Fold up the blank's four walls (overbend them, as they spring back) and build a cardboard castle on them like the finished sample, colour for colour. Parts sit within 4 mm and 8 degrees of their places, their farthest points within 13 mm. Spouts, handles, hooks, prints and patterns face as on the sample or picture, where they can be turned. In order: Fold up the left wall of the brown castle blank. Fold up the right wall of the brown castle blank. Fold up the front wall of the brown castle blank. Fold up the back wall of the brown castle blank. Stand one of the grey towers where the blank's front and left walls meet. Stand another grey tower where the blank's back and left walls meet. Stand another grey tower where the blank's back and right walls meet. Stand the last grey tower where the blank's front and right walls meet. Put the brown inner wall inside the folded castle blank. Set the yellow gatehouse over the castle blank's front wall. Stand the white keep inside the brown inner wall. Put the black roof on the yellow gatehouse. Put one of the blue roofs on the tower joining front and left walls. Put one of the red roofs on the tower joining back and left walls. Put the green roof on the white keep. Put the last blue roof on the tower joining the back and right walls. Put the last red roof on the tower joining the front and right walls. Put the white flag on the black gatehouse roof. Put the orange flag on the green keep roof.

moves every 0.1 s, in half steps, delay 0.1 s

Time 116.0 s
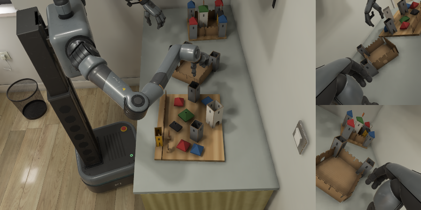C551 R526769515500600500558500581064t517507624i527586625m506587625r487540567e454722424 L473764613500600500415500552045t517484623i526422624m506422624r485422621e371691654

R468506444
R485514471
R496514491
hold
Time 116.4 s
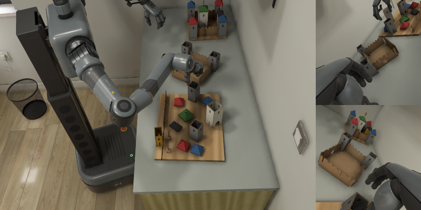C551 R520770505500600500558500581064t517507624i527586625m506587625r487540567e448718418 L473764613500600500415500552045t517484623i526422624m506422624r485422621e371691654

hold
R500500500
hold
R500504500
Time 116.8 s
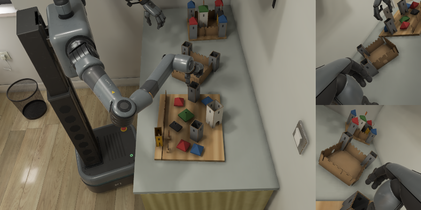C551 R520771505499600500558501581064t517507624i527586625m506587625r487540567e448718418 L473764614500600500415500552045t517484623i526422624m506422624r485422621e371691654

R502512499m500499500
R502524499t500502500
R503536500t500506500i500497500m500497500r500500499
R501542502t500501500i500499500m500499500r500500501
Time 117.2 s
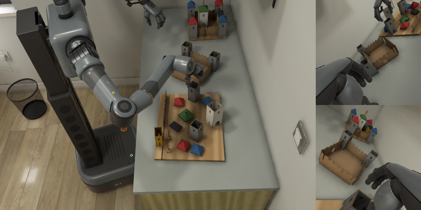C551 R521774505499600500558501581062t517507624i527586625m506586625r487540567e448721419 L473764614500600500415500552045t517484623i526422624m506422624r485422621e371691654

R500538500499498498500t500506500i500496500m500496500r500500499
R500532500t500502500i500498500m500497500r500500501
R500524500i500499500m500499500r500500499
R500514500t500506500i500496500m500496500r500500499
